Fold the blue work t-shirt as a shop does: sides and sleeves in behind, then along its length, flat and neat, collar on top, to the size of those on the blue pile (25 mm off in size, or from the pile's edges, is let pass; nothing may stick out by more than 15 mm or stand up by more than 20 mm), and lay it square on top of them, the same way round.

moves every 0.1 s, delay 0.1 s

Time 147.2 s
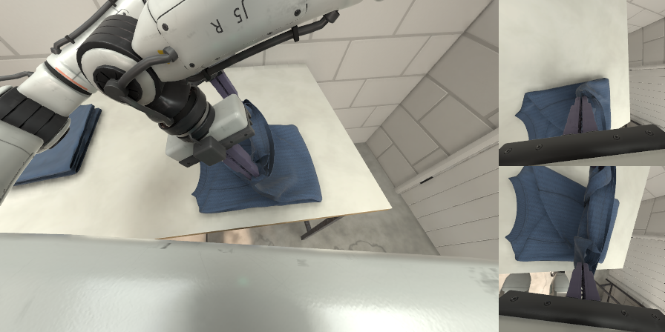C558 R501576294546588506587453514003e541490287 L493576350546588506587453514004e409542299 E503557

B500500503
R502500500500501500500 L502500501 B500500505
R502500500 L503500501 B500500507
R503500500500501499500 L505500500500501499500 B500500509
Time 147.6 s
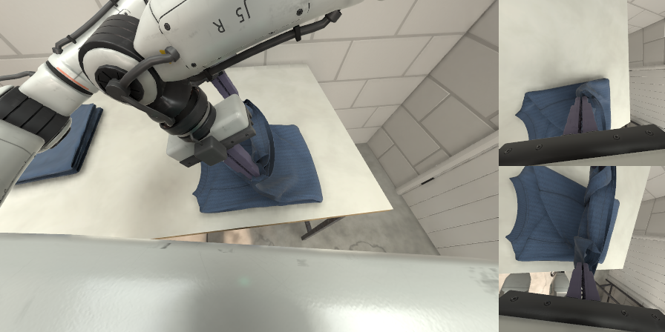C558 R502576294546589506588454513003e541490287 L494576350546588506587453514004e409542299 E503557

R504500500500501499500 L506500500501502499500 B500500511
R504500500500502500500 L508500500500502500500 B500500513
R506500500500502500500 L510500500500502500500 B500500515
R507500500500502500500 L512500500500502500500 B500500516
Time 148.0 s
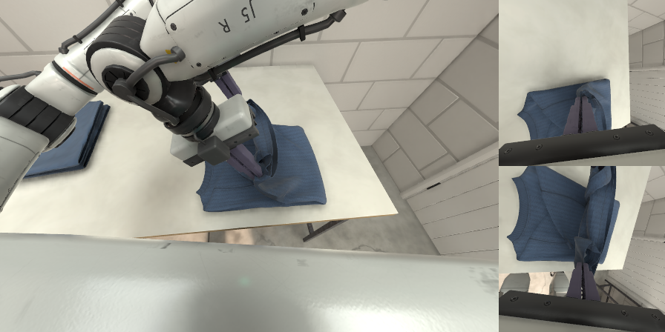C558 R503576294547588505587453512003e542489287 L496576350547588505588453511004e411542300 E503557

R508499499500503500500 L513500500500502500500 B500500517
R509499499500504500500 L515499500500503500500 B500500519
R510500499500504500500 L516500500500503500500 B500500520
R510501498500503500500 L517500499500504500500 B500500521
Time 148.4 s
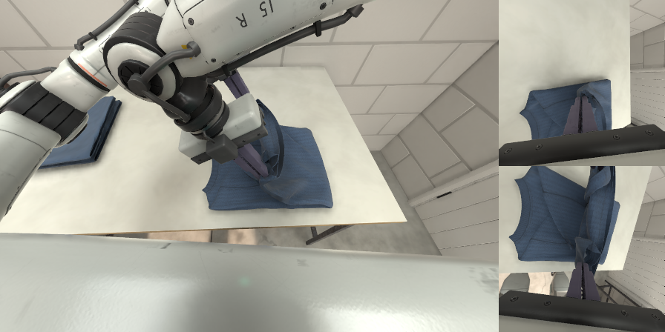C558 R507575294547588503588453507003e546489288 L503575350547588503588453507004e417541301 E503557

R511500498500504500500 L518500499501504499500 B500500522
R511500498500504500500 L519500499501504499500 B500500523
R511500498500504500500 L520500498500504500500 B500500523
R512500498500504500500e509495498 L521499498500504500500 B500500523
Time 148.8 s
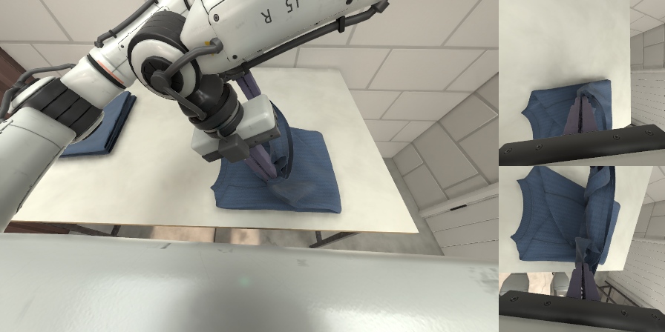C558 R512576293547588500588453502003e550488288 L511576349547588500588453502004e425540303 E503557

R513500497500504499500 L522499498500504500500 B500500524
R513499497500505499500 L522500497500504500500 B500500524
R513500497500505500500 L521500497500504500500 B500500524
R513500497500505500500 L521500497500504500500 B500500523
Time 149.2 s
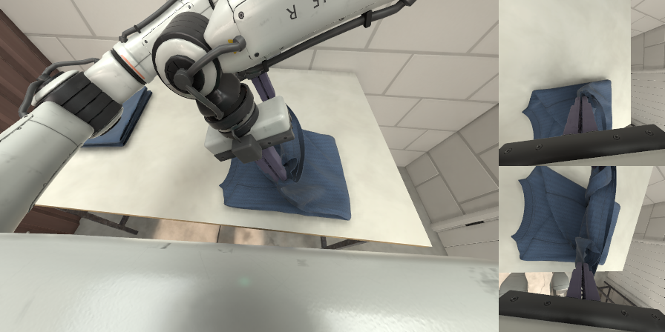C558 R518576292547588497588453496003e555486288 L521576348547588497588453496004e434539304 E503557

R512500496500505500500 L522500496500505499500 B500500523
R512500496500505500500 L522500495501505499500 B500500522
R512500496500504500500 L521500495501504500500 B500500521
R512500497500504500500 L520500495500504500500 B500500520
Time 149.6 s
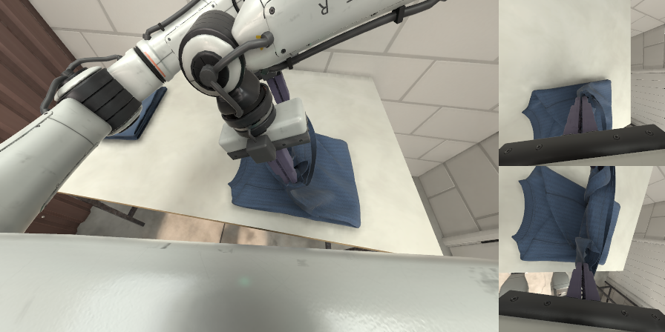C558 R523576290546588494588453489003e560485287 L530576346547588494588453489004e443537305 E503557

R512500496499504500500 L519500495500504500500 B500500519
R511499496499504500500 L518500495500504500500e517492499 B500500517
R510499496500504499500 L517499495500503500500 B500500516
R509500496500503499500 L516499495500503499500 B500500515
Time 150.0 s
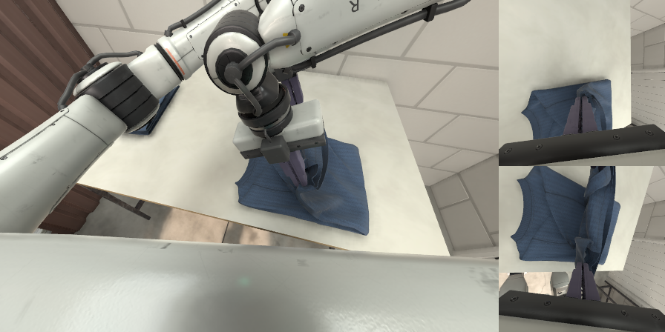C558 R528576289546588490587453484003e565485286 L538576344546588491587453484004e451534304 E503557

R508500497500503500500 L514500496500503499500 B500500513
R507500497500503500500 L513500496500503500500 B500500511
R507500497500503500500 L512500496500502500500 B500500509
R506500497500502500500 L510500497500502500500 B500500507
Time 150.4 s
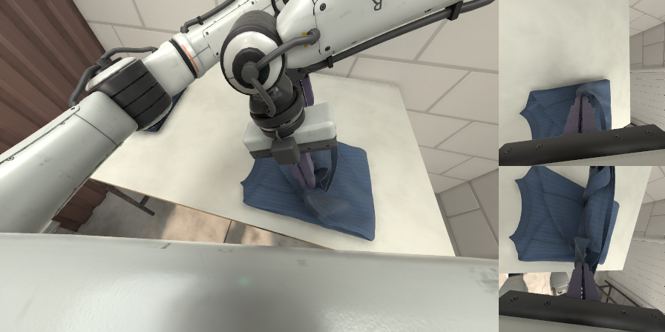C558 R532576287546588488586453480003e569484285 L544576342545588488586453480004e457533303 E503557

R505500498500502500500 L508500497500502500500 B500500505
R503500498 L507499497 B500500503
R502500498500501500500 L505500498
R502500499 L503500499500501500500
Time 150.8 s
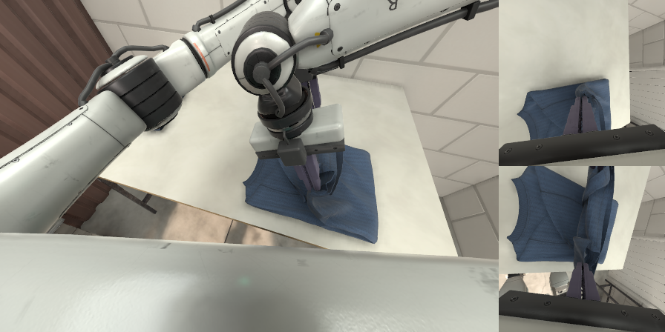C558 R534576286545588487585453478003e571484285 L548576340545588487586453478004e461533302 E503557

R502500500 L503500499
hold
hold
R500500499500501500500 L500500500
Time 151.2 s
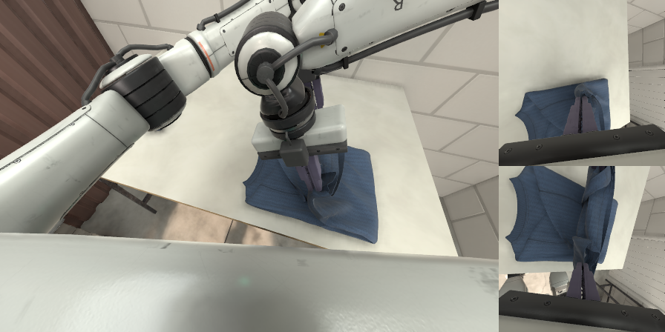C558 R534576286545588487585453478003e571484285 L549576340545588487585453477004e462532302 E503557

hold
hold
hold
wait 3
R496500501 L497500501500500499500
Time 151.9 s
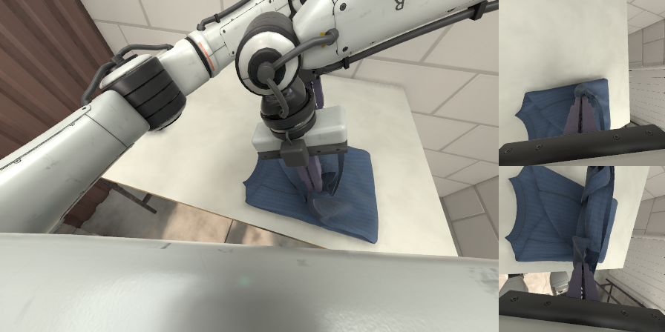C558 R534576286545588487585453477003e571484285 L549576340545588487585453477004e462532302 E503557

R492500502500500499500 L493500502
R488501502499500498500 L488501503499500498500
R485503503499500497500 L485502503499501497500
R484503504499500497500 L485503503499501497500
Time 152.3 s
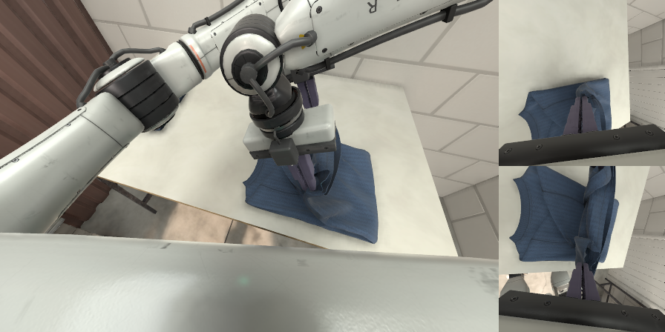C558 R530576287547587486584451477003e565485287 L544576341547587486584451477004e456535303 E503557

R485503504499501497500 L486504503499500497500
R486504503500501498500 L486504504499500497500
R486505503500500498500 L486505504499501497500
R486506503500500498500 L487506503499501498500
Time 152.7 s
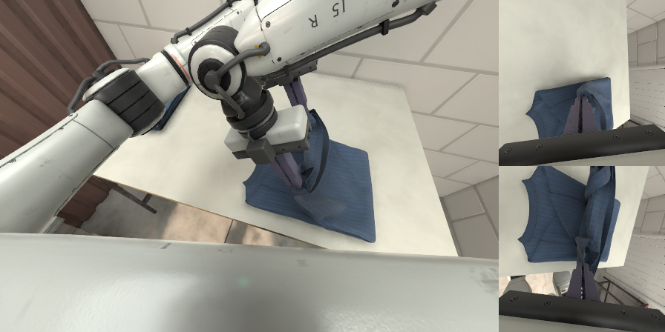C558 R523578288550585485582447477003e556488288 L538578343551585485582447477004e449539304 E503557

R487508504499500498500 L488507503499500498500
R488509504499500498500 L488509503
R489511503 L488511503499500498500
R489512503500500499500 L489512503
